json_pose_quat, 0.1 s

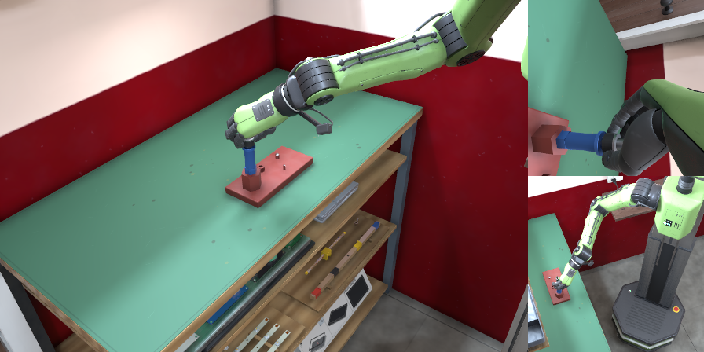R 433 -448 145, 17 -62 -76, 97 26 0, 19, tips 15 29 124, 21 64 126, 4 63 125, -13 58 122. Base. Camera 469 439 680, -6 -81 -58, -99 11 -5
{"arm": {"position": [0.433, -0.448, 0.145], "rotation": [0.273, 0.571, 0.746, -0.209], "gripper": 0.019, "thumb": [0.015, 0.029, 0.124], "index": [0.021, 0.064, 0.126], "middle": [0.004, 0.063, 0.125], "ring": [-0.013, 0.058, 0.122]}, "base": [0.000, 0.000, 0.000]}

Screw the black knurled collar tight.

{"arm": {"position": [0.435, -0.449, 0.147], "rotation": [0.170, 0.730, 0.634, -0.191], "gripper": 0.004, "thumb": [0.017, 0.046, 0.119], "index": [0.020, 0.052, 0.122], "middle": [0.004, 0.059, 0.124], "ring": [-0.013, 0.057, 0.122]}}
